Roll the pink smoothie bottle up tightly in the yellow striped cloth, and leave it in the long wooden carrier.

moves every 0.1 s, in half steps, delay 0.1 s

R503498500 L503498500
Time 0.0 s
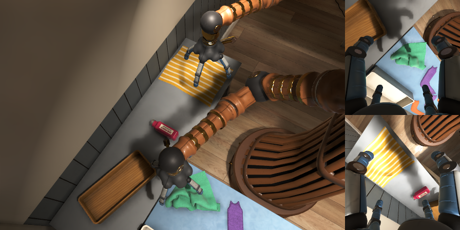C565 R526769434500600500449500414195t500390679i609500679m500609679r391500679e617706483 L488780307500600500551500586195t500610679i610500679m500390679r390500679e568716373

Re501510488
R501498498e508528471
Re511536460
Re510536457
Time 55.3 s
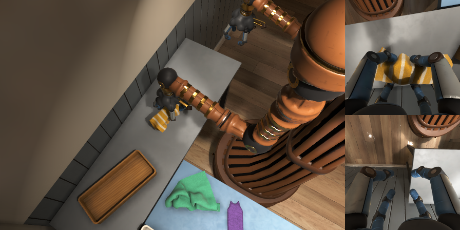C565 R572802503492600505403494476069t500455679i545500679m500545679r455500679e651738426 L481802394500600501508501400063t500542679i540507678m494459678r458492678e565739332

L434496418499504502500
L433496417499506502500
L434496418e484496546
L434496418499504502500
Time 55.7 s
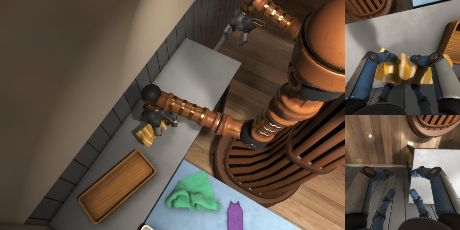C565 R572802503492600505403494476069t500455679i545500679m500545679r455500679e651738426 L466802376501600501504501400063t500542679i540507678m494459678r458492678e563739336

L436498417499506502500
L434496415498504503500
L433496420498504503500
L434496418496504502500
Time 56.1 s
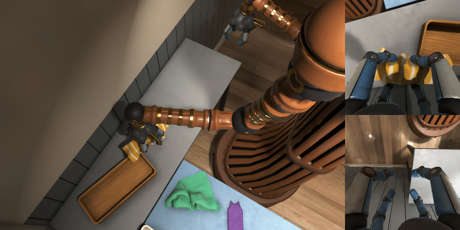C565 R572802503492600505403494476069t500455679i545500679m500545679r455500679e651738426 L451803358501600501500501400063t500542679i540507678m494459678r458492678e556736349

L434494418496504502500
L433494420498504503500e425472528
L433494420498504503500e422470518
L433494420498504503500e419468506
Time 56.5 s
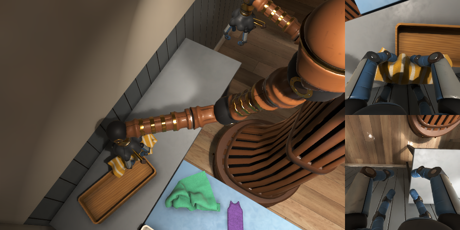C565 R572802503492600505403494476069t500455679i545500679m500545679r455500679e651738426 L436803339502600501497501400063t500542679i540507678m494459678r458492678e540731357

L434494418498504503500e418466494
L433494420498504503500e417464483
L436496422498504503500e419462474
L443500433498504503500e429464470
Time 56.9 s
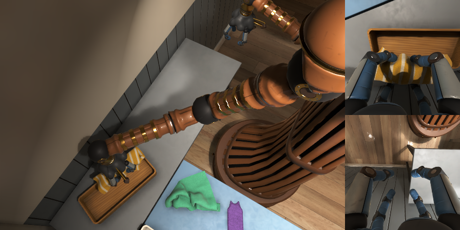C565 R572802503492600505403494476069t500455679i545500679m500545679r455500679e651738426 L421803321502600501493501400063t500542679i540507678m494459678r458491678e520723356

L455508447498504503500e445468470
L475518470e469480478
L490524490e487492487
L500514500r516509495e498500496
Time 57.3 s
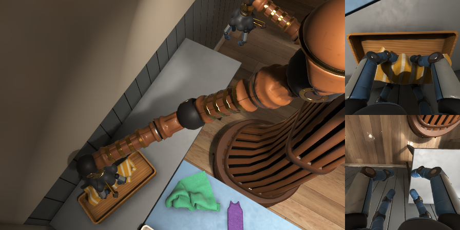C565 R572802503492600505403494476069t500455679i545500679m500545679r455500679e651738426 L412807311501600501491501400063t500542679i540507678m494459678r459491678e507716349

Le502500501
hold
L502496501
L502496501499500502500i487493495
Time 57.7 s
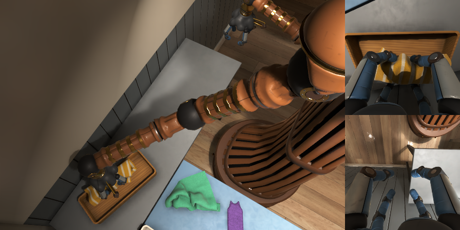C565 R572802503492600505403494476069t500455679i545500679m500545679r455500679e651738426 L412809311501600500491500400063t500542679i540507678m494459678r459491678e507716348

Lt500488496
hold
hold
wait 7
L507512498
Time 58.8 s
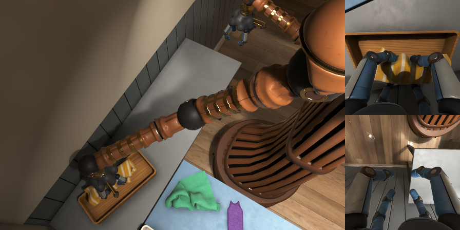C565 R572802503492600505403494476069t500455679i545500679m500545679r455500679e651738426 L412809311500600500491500400063t500542679i540507678m494459678r459491679e507716348

L509530495500498500500
L513546493500496500500
L513550493
L516546490
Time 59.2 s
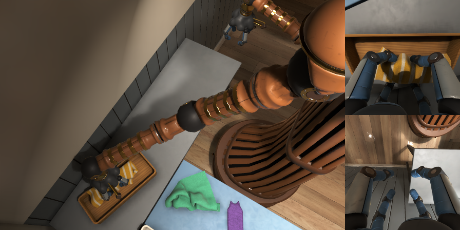C565 R572802503492600505403494476069t500455679i545500679m500545679r455500679e651738426 L413816310501600500492500400063t500542679i540507678m494459678r459491679e507716346

L515536487
L514526488
L511522493m504514495r516507495
L505512497t500494497i494493497m504507497r509507496
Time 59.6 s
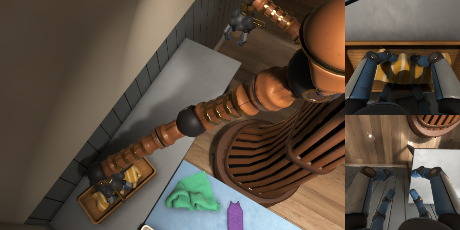C565 R572802503492600505403494476069t500455679i545500679m500545679r455500679e651738426 L416826307501600500492500400063t500542679i540507678m494459678r459491679e507717342

Lt500505499i506493500m504495500r497507499
Lt500512500i514493501m504487501r488508500
Lt500513501i515493502m507485501r486508501
Lt500510501i513496501m505488501r487507501
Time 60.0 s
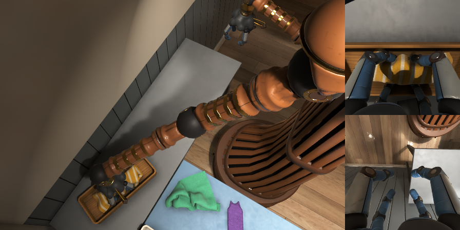C565 R572802503492600505403494476069t500455679i545500679m500545679r455500679e651738426 L416828307500600500492500400068t500545678i543504678m494457678r457492678e506717341

Lt500504500i505499500m503495500r494503500
Li501500500m501499500r499501500
Lt500499500m500501500
Lt500499500
hold
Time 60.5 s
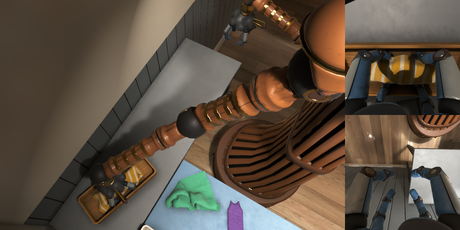C565 R572802503492600505403494476069t500455679i545500679m500545679r455500679e651738426 L416828307500600500492500400090t500555679i555499679m500445679r445500679e506717341

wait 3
L503498502
L505498504
hold
hold
L503496500
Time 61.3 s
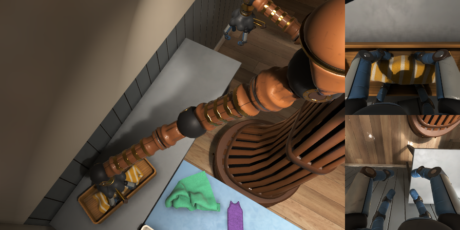C565 R572802503492600505403494476069t500455679i545500679m500545679r455500679e651738426 L417828307500600500492500400090t500555679i555499679m500445679r445500679e507717341

hold
L503490500
L503478500
L504460501e505502519
L503440502
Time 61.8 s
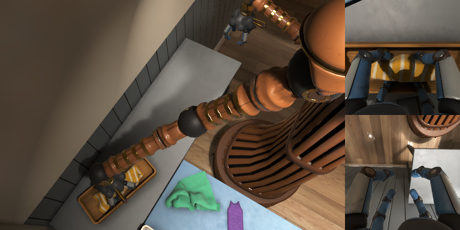C565 R572802503492600505403494476069t500455679i545500679m500545679r455500679e651738426 L417824307500600500492500400090t500555679i555499679m500445679r445500679e508718342

L504424501500498500500
L507414495
L513412487
L523416477e509502512
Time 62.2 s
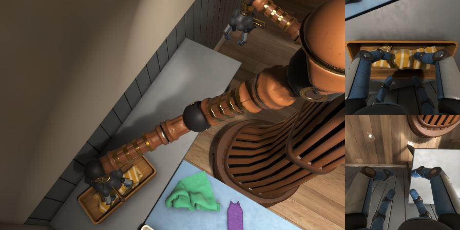C565 R572802503492600505403494476069t500455679i545500679m500545679r455500679e651738426 L417810307499600500493500400090t500555679i555499679m500445679r445500679e512720347

L529424469e507504508
L530432468e504504501
L527446473
L519462479
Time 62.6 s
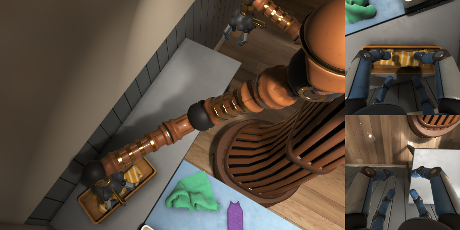C565 R572802503492600505403494476069t500455679i545500679m500545679r455500679e651738426 L423791300499600500493500400090t500555679i555500679m500445679r445500679e515722349

L513478487
hold
hold
hold
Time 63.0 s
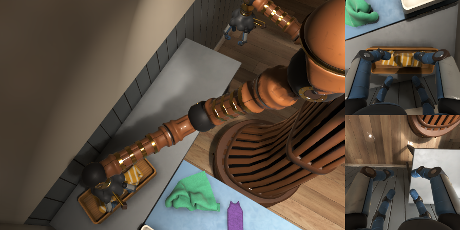C565 R572802503492600505403494476069t500455679i545500679m500545679r455500679e651738426 L425788297500600500493500400090t500555679i555500679m500445679r445500679e516722349

hold
hold
hold
hold
